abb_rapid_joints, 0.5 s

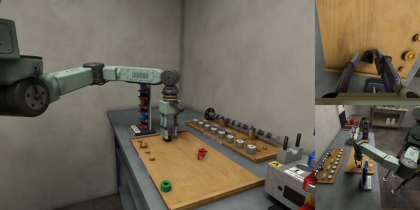R joints -33 99 91 102 81 87 39, 706 -157 51, 0 0 -100, -95 31 0, 42. Torso joints 617. Base. Camera 138 -583 327, 73 65 -21, 66 -75 0
MoveAbsJ [-33.3,99.2,91.4,102.5,81.5,86.5,39.3], vmax, fine, tool0;
g_MoveTo 42.1;
Set_torso [616.8];
Set_base [0.0,0.0,0.0];

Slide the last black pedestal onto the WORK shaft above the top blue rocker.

MoveAbsJ [-33.0,98.2,92.7,102.6,82.8,85.4,39.0], vmax, fine, tool0;
g_MoveTo 32.1;
